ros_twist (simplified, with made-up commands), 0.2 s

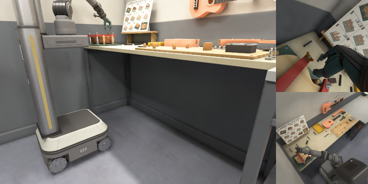R 546 298 946, 0 0 -100, 100 7 0, 20, tips 13 16 105, 13 61 105, 5 37 63. Base. Camera -286 -1228 877, 58 74 -32, 78 -62 -1

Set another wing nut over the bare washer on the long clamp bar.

twist: {linear: {x: 0.015, y: -0.228, z: -0.024}, angular: {x: 0.01, y: 0.04, z: -0.47}}
gripper: {position: 0.016}
thumb: {thumb_x: -0.001, thumb_y: 0.003, thumb_z: 0.000}
index: {index_x: 0.000, index_y: -0.007, index_z: 0.001}
middle: {middle_x: 0.000, middle_y: 0.000, middle_z: 0.000}
cmd_vel: {linear: {x: 0.000, y: 0.000}, angular: {z: 0.00}}
